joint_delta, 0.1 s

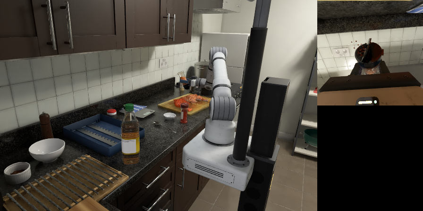R joints 63 53 84 108 74 40, 562 -547 1107, 100 5 0, -5 100 -1, 42. Torso joints 569. Base. Camera -236 997 1498, 52 -79 -33, -83 -56 2

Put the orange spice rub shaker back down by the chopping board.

R501523504508512474492 B500500500
